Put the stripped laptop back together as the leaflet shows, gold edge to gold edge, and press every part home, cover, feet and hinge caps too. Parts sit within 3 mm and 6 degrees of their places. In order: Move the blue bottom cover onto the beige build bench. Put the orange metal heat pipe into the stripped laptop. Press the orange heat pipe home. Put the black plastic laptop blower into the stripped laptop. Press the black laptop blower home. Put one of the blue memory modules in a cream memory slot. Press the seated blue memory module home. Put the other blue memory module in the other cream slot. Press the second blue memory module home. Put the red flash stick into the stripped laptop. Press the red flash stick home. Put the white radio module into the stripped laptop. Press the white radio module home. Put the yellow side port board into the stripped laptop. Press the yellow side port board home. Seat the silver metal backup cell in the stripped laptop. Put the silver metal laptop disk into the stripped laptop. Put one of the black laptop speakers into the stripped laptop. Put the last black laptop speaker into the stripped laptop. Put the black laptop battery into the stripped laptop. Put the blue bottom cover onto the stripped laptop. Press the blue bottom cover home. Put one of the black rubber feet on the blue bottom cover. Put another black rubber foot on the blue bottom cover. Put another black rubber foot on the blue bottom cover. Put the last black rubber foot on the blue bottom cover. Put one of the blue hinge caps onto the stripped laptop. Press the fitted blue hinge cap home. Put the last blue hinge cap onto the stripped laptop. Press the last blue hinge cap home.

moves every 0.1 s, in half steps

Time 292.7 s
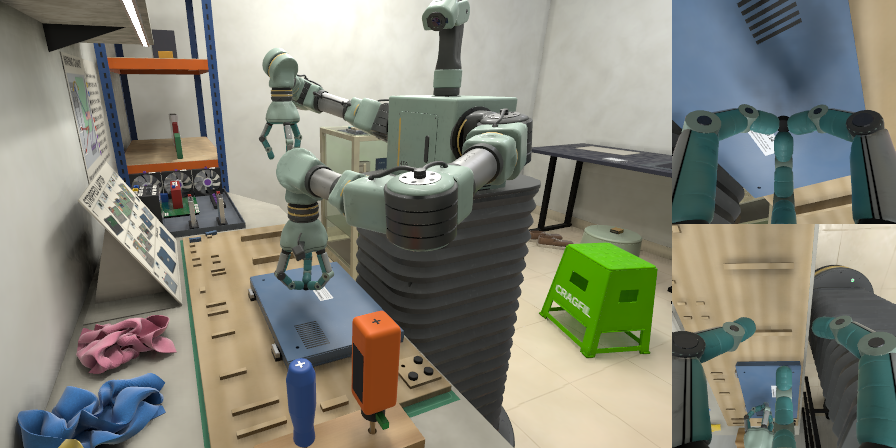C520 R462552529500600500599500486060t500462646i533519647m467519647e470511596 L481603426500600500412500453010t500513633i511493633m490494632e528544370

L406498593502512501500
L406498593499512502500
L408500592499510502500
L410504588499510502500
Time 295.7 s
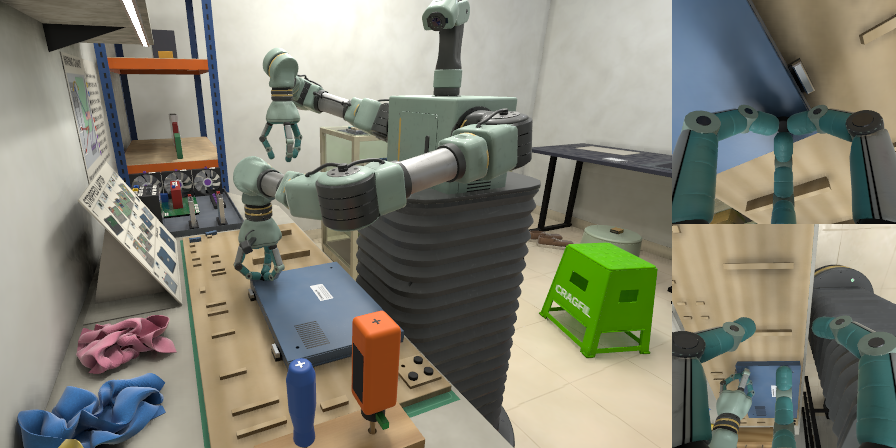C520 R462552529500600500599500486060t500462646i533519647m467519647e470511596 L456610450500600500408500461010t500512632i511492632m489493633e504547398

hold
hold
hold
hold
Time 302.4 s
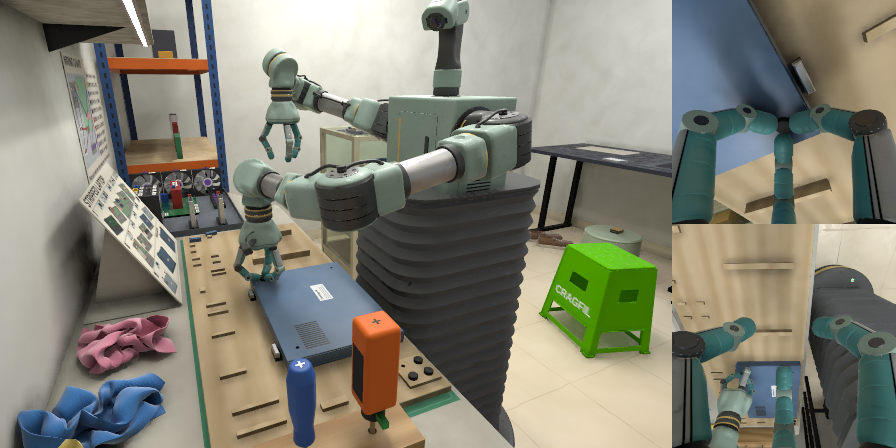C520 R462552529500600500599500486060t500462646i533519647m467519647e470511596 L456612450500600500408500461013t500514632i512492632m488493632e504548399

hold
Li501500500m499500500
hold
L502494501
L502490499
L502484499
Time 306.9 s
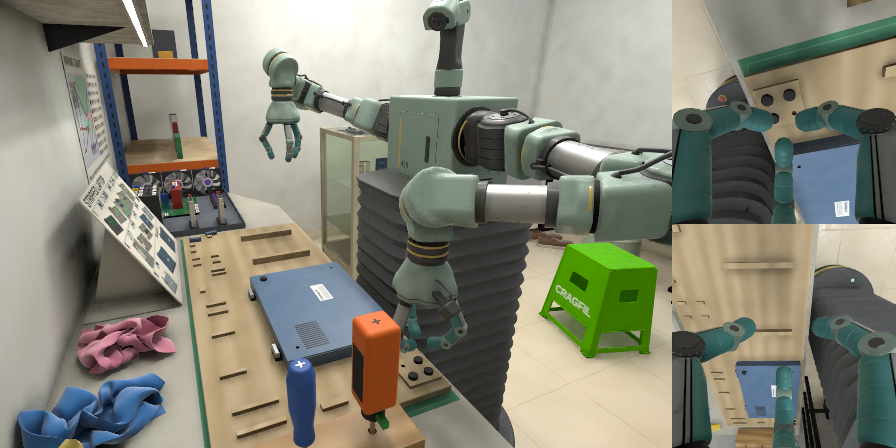C520 R462552529500600500599500486060t500462646i533519647m467519647e470511596 L531602376500600500422499438024t500520632i517490632m483490633e597535352

hold
L498518499
L494542498502502499500
L493564496
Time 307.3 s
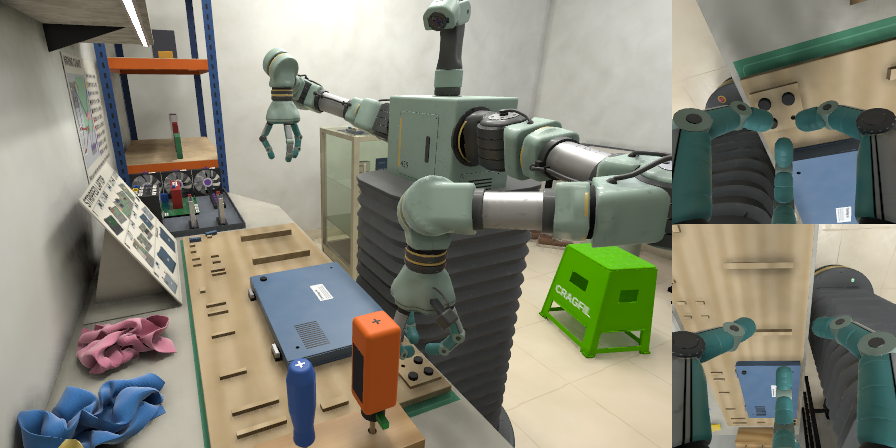C520 R462552529500600500599500486060t500462646i533519647m467519647e470511596 L531606376500600500421500438024t500520632i517490632m483490633e597536352

L493570496
L496560499
L500544500
L502522501
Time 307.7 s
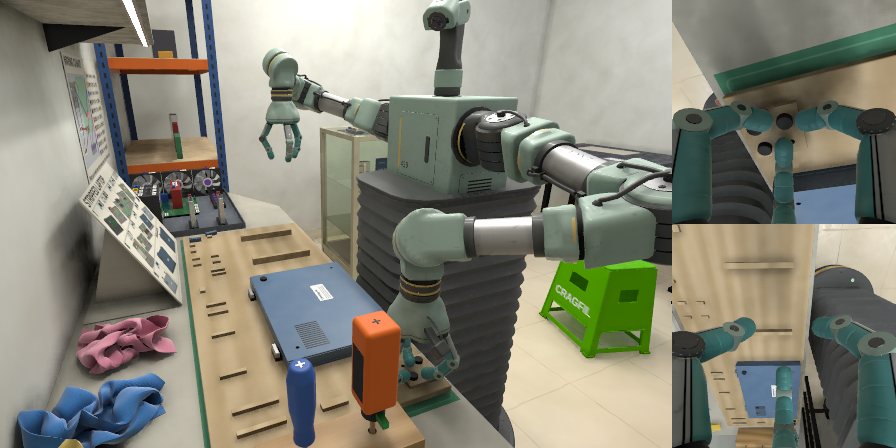C520 R462552529500600500599500486060t500462646i533519647m467519647e470511596 L530616375501600501421501439024t500520632i517490632m483490633e594540352

L502508501
hold
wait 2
Lt500495500i496502500m504502500
hold
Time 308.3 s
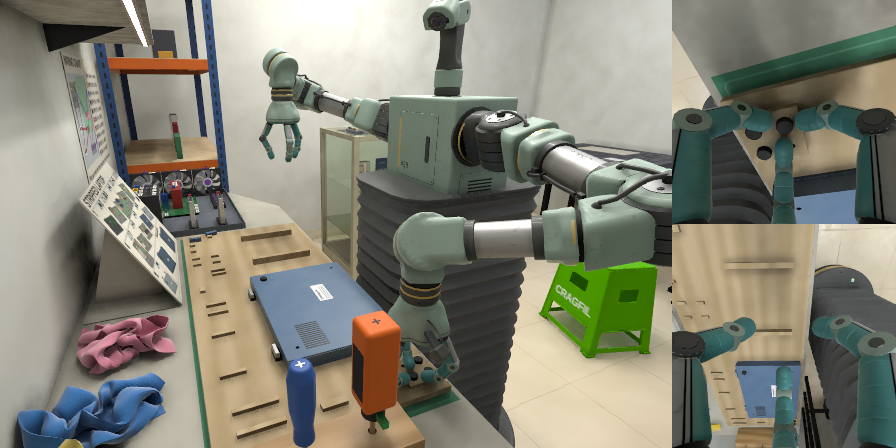C520 R462552529500600500599500486060t500462646i533519647m467519647e470511596 L530617375500600501421501439022t500519632i516491632m483490633e594540352

Lt500495500i496502500m504503500
Lt500496500i496502500m504503500
Lt500496500i496503500m504503500
Lt500501500i496503500m504502500
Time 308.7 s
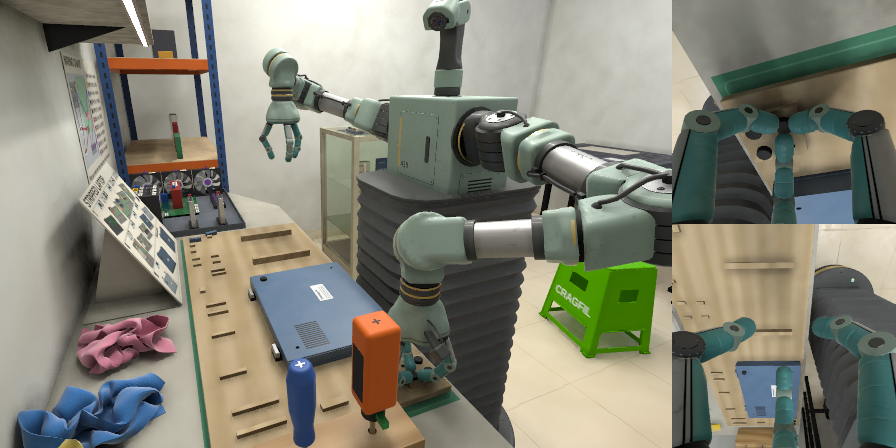C520 R462552529500600500599500486060t500462646i533519647m467519647e470511596 L530617375500600501421501439011t500513633i512493633m488494633e594540352

Lt500500499i499501499m501500499
Lt500498498i497502497m503502497
Lt500496498i495502496m504502496
Li496502497m504502497
hold
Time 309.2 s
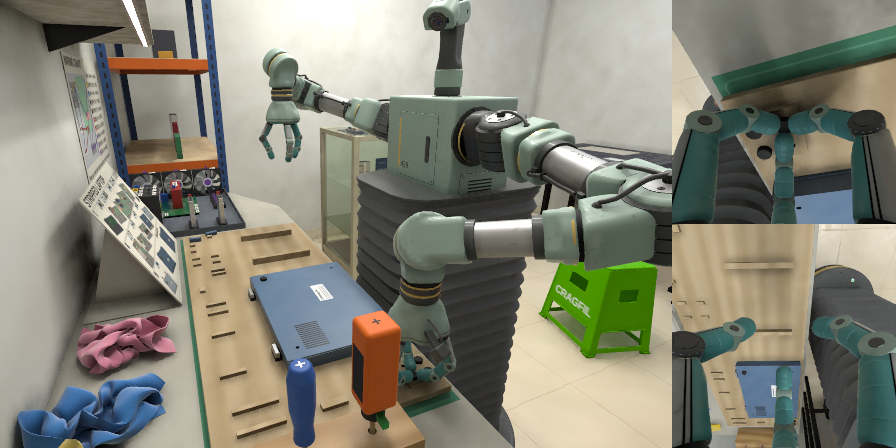C520 R462552529500600500599500486060t500462646i533519647m467519647e470511596 L530617375500600501421501439010t500513632i511494632m489494632e594540352

hold
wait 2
L501474502
L501450504500502500500
L494424519500504500500i495503497m504503498
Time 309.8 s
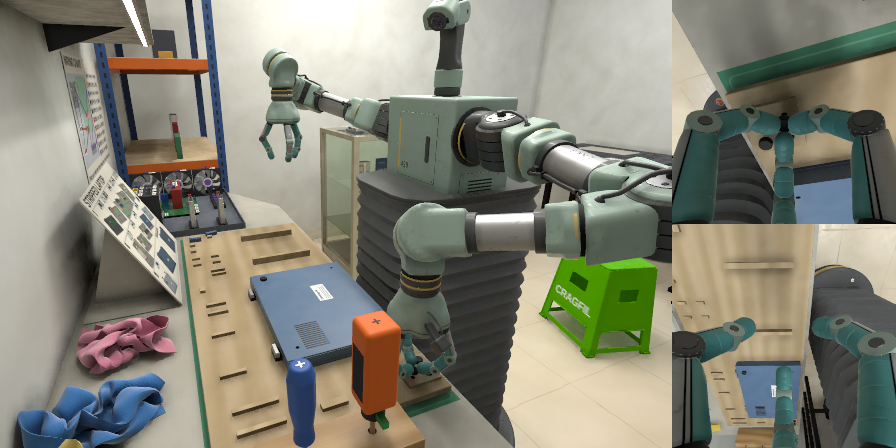C520 R462552529500600500599500486060t500462646i533519647m467519647e470511596 L530612375500600501421501439009t500513632i511494632m489494632e594539352

L486416540500510500500t500496498i495503496m505503497
L474436574500522500500i494504496
L464464602498532499500t500495497i493504495m506504495
L456486621498540499500e377514499
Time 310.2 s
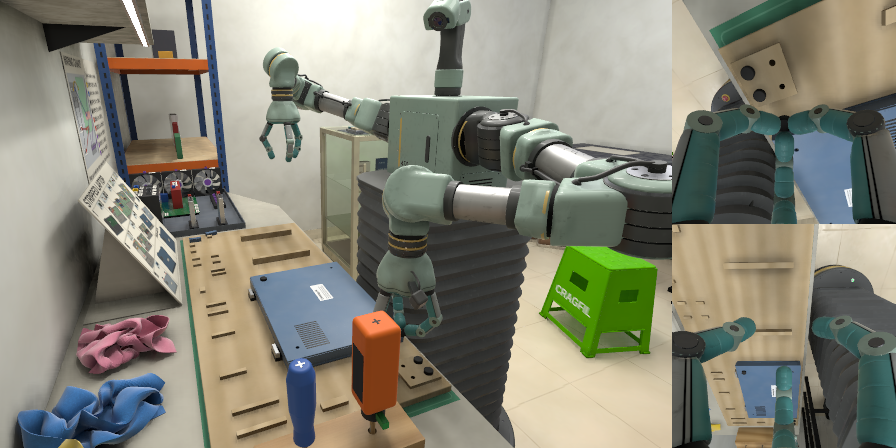C520 R462552529500600500599500486060t500462646i533519647m467519647e470511596 L525603388500600500413500450009t500513632i511494632m489494632e587538351

L453494626500542500500e362514508
L454498628500544500500e353514517
L456498629500544500500
L456498629500544500500t500497497i496503497m504503497
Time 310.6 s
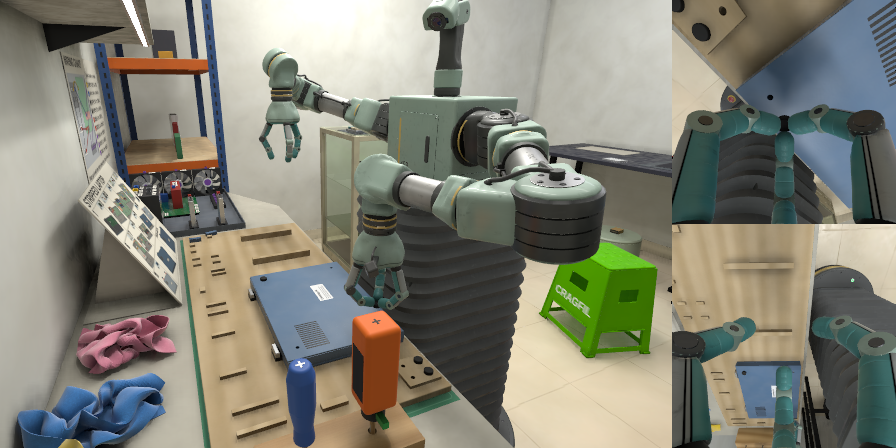C520 R462552529500600500599500486060t500462646i533519647m467519647e470511596 L517602410501600500403500474009t500513632i511494632m489494632e562541353

L455498626502542501500
L455498626502542501500
L457498627502542501500t500496498
L457498627500542500500
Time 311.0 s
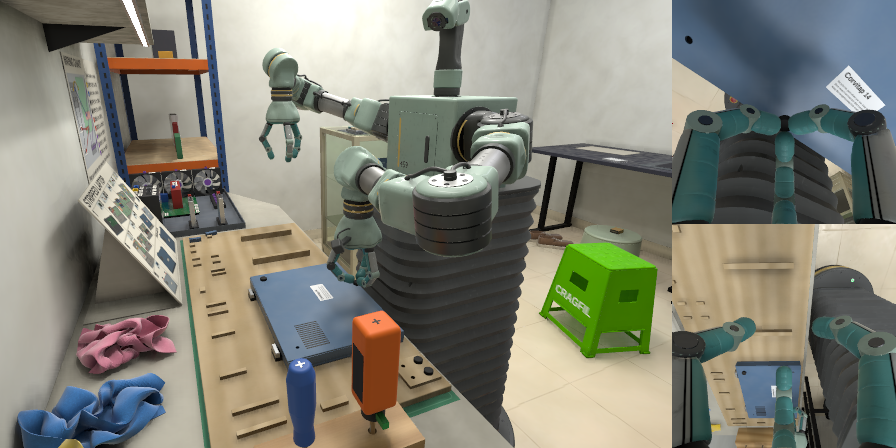C520 R462552529500600500599500486060t500462646i533519647m467519647e470511596 L510602429500600500400500496009t500513632i511494632m489494632e536543364

L457498627500542500500
L455498626500544500500
L455500626502544501500
L456504621502542501500
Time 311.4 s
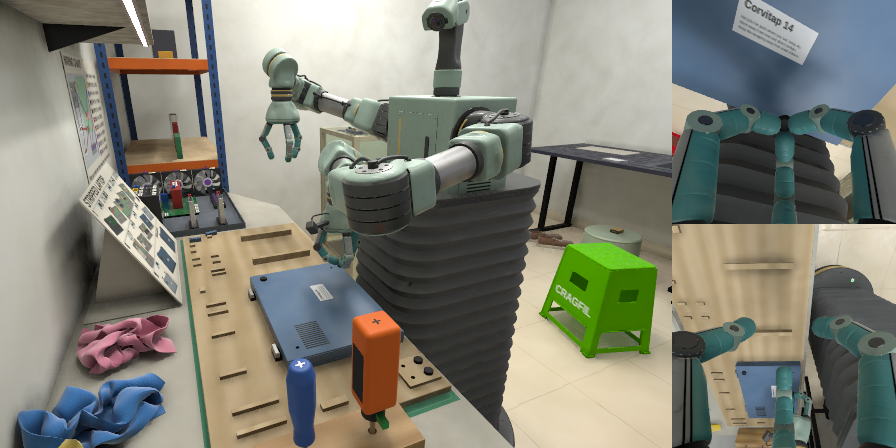C520 R462552529500600500599500486060t500462646i533519647m467519647e470511596 L500603453501600500403501525009t500513632i511494632m489494632e515543382

L461512612502538501500
L473526579500526500500
L486538546
L497532516
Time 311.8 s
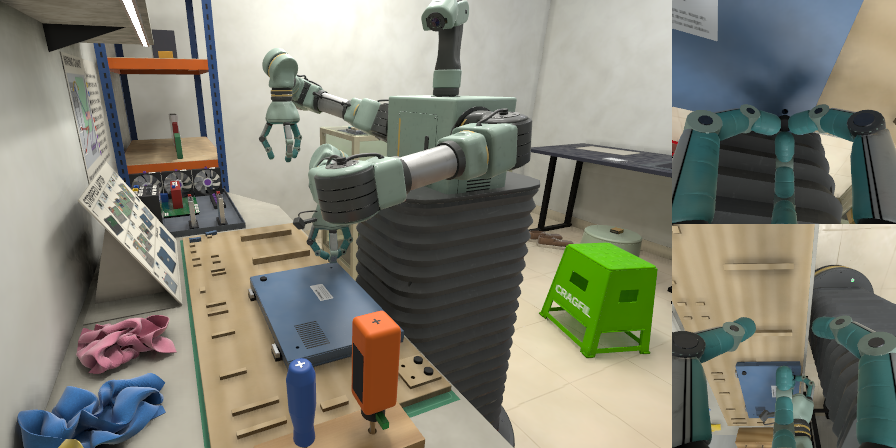C520 R461552529500600500599500486060t500462646i533519647m467519647e470511596 L496608466501600499408502539009t500513632i511494632m489494632e504545397

hold
L502504501
hold
hold
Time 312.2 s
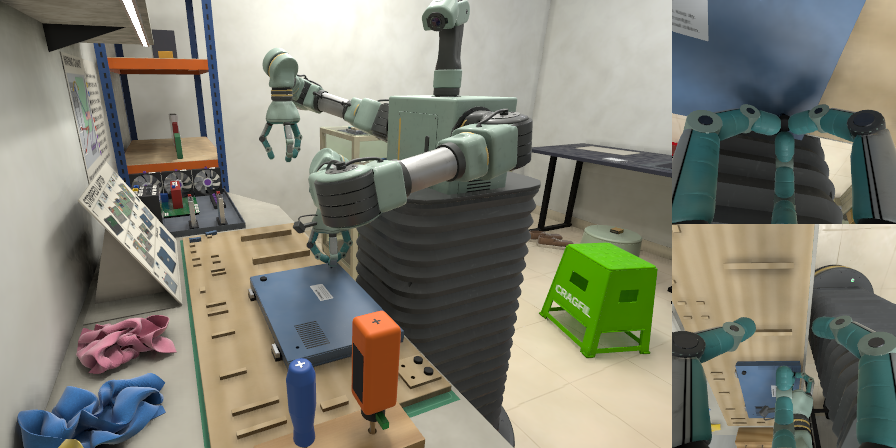C520 R462552529500600500599500486060t500462646i533519647m467519647e470511596 L496609467501600499408501539009t500513632i511494632m489494632e504547398

L502498499
L503502497502500501500
L504506495
L504508495
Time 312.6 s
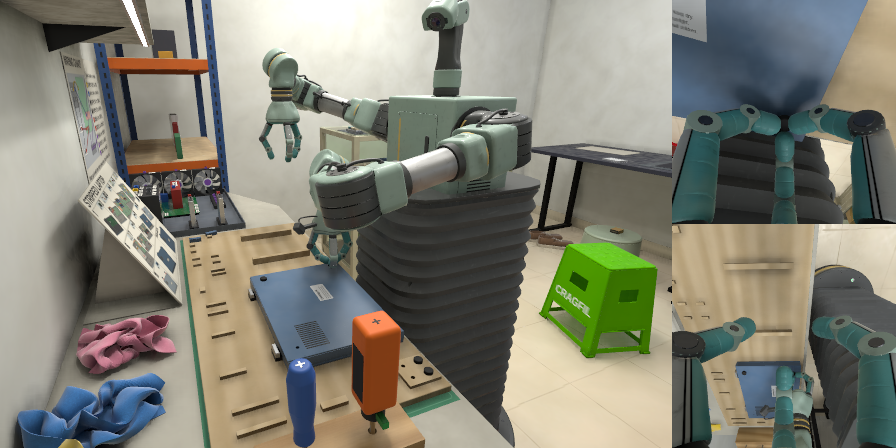C520 R462552529500600500599500486060t500462646i533519647m467519647e470511596 L496610467501600500408501539009t500513632i511494632m489494632e505547397

L503506497
L502504499
L502504499
L502504501
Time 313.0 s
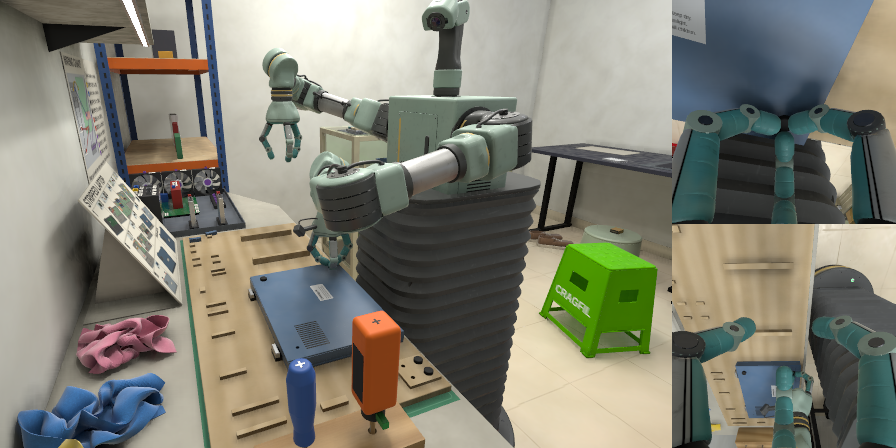C520 R462552529500600500599500486060t500462646i533519647m467519647e470511596 L496611466501600500408501539009t500513632i511494632m489494632e505548397

L502504499
L502506501t500495497i495504497m504504497
L502506501502500501500i494504496m505504496
L502498499500500500500t500494496i494505496
hold
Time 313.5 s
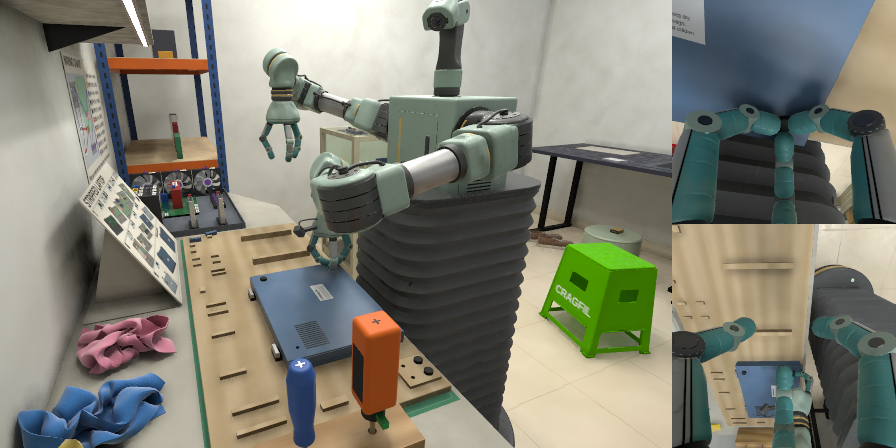C520 R462552529500600500599500486060t500462646i533519647m467519647e470511596 L496611466501600501408500539009t500513632i511494632m489494632e505548397

L502498501500500500500
hold
hold
hold
hold
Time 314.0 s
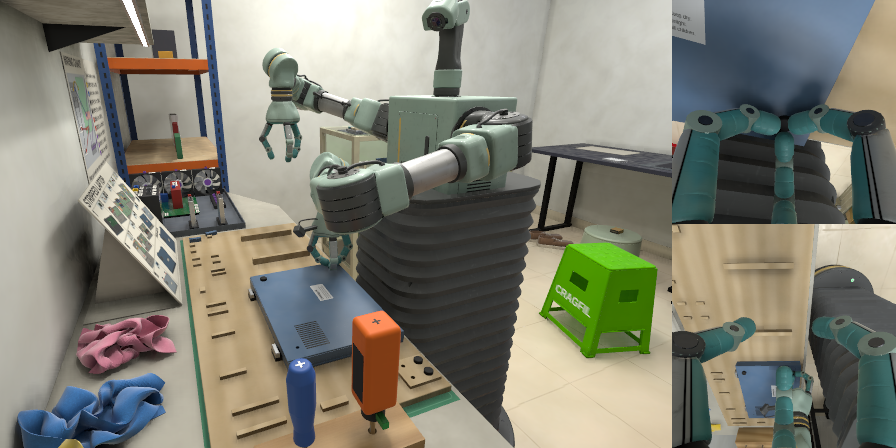C520 R462552529500600500599500486060t500462646i533519647m467519647e470511596 L496611466501600500408501539009t500513632i511494632m489494632e505548397

Lt500497498i497502498m503502498
Lt500501500i500500501m499500500
Lt500502500i501499500m498499500
Lt500503500i503498500m497498500
Lt500503500
Lm498499500
Lm499499500
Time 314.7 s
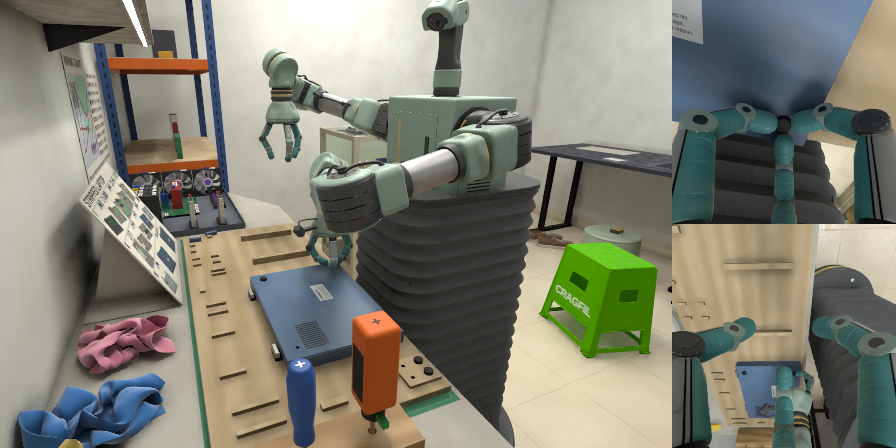C520 R462552529500600500599500486060t500462646i533519647m467519647e470511596 L495611466501600500408501539016t500516632i513492632m487493632e505548397

Li501500500
L502496499
L502492499
L502486499
L502482499
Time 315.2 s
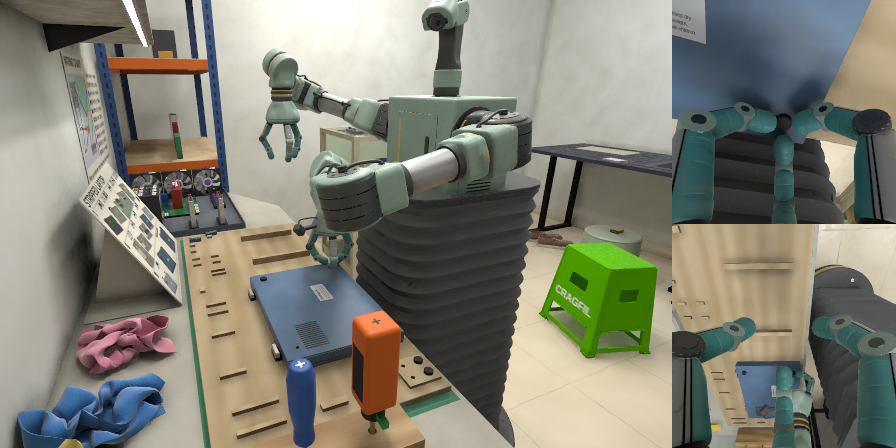C520 R462552529500600500599500486060t500462646i533519647m467519647e470511596 L496610466501600501408501539017t500517632i514492632m486492632e505548397

L502482499
hold
hold
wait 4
L503498497
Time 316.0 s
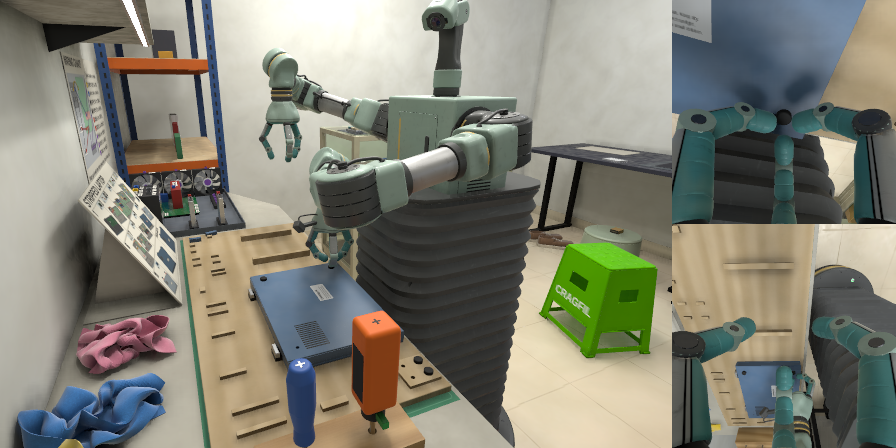C520 R462552529500600500599500486060t500462646i533519647m467519647e470511596 L496608466501600500408501539017t500517632i514492632m486492632e505546397

hold
hold
hold
L503494497t500501500i501499500m499499500
L507478490t500503500i503498500m497498500
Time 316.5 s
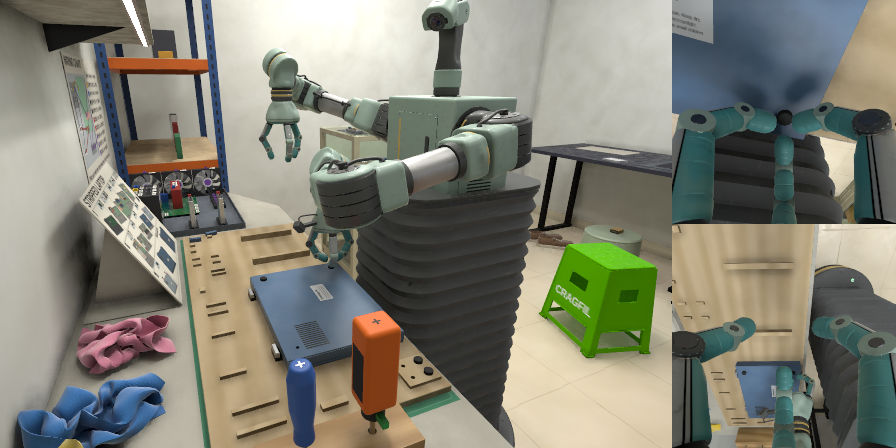C520 R462552529500600500599500486060t500462646i533519647m467519647e470511596 L496608466501600500408501539018t500517632i515492632m486492632e505546397

L513460477500496500500
L529458444500482500500
L544470413500468500500
L556484387500458500500
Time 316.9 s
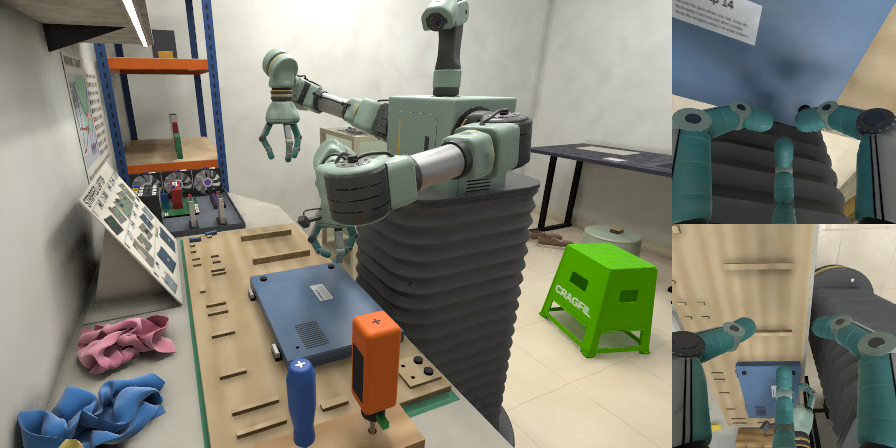C520 R461552529500600500599500486060t500462646i533519647m467519647e470511596 L498603460501600500406500533023t500520632i517490632m483490632e510543389

L563492377500454500500
L564496375500452500500
L563498377500452500500
L561498376498452499500
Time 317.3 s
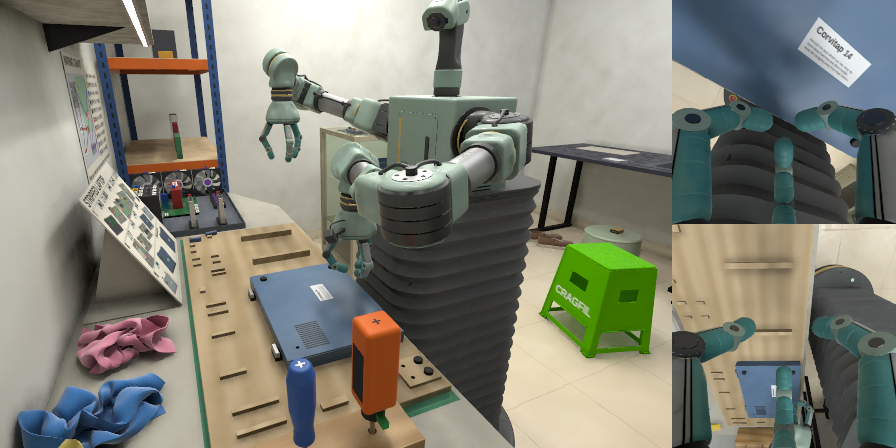C520 R462552529500600500599500486060t500462646i533519647m467519647e470511596 L509602437500600501400500503024t500520632i517490632m483490632e529543369

L561498376498454499500
L562498374498454499500
L563496377500454500500
L563496377500452500500
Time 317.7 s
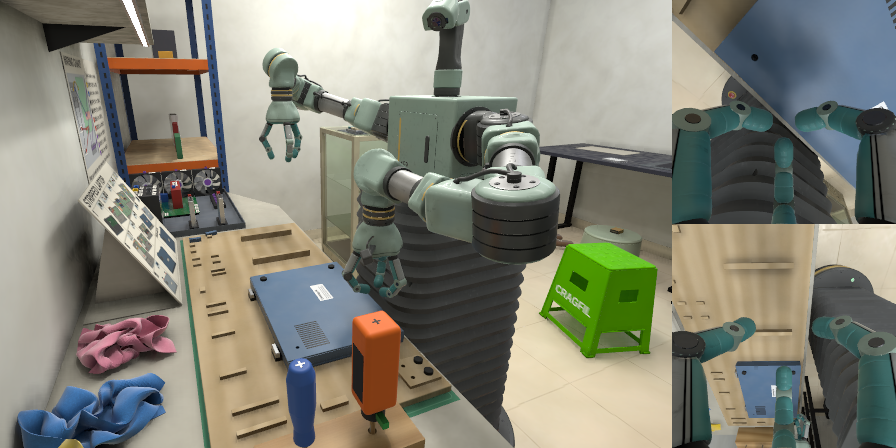C520 R462552529500600500599500486060t500462646i533519647m467519647e470511596 L518602418500600501402500479024t500520632i517490632m483490632e556542355

L563496377498452499500
L561498378498454499500
L557498383498456499500
L547498403500464500500
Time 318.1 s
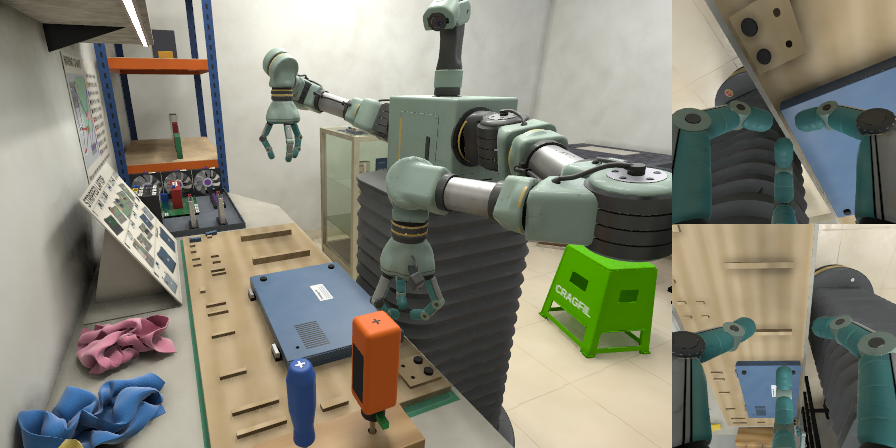C520 R462552529500600500599500486060t500462646i533519647m467519647e470511596 L529602397500600501412500452024t500520632i517490632m483490632e585538351

L537498425498472499500
L523496457498484499500
hold
hold
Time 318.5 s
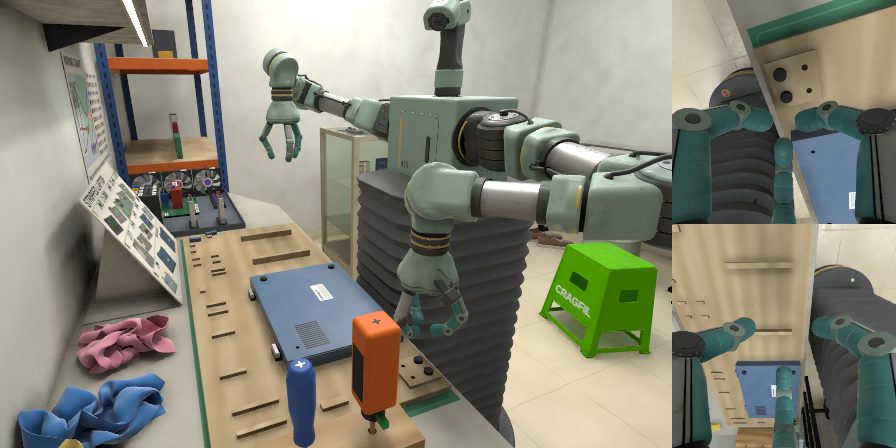C520 R462552529500600500599500486060t500462646i533519647m467519647e470511596 L535602384500600500421500439024t500520632i517490632m483490632e596536352

hold
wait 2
L501498502
L501498504
hold
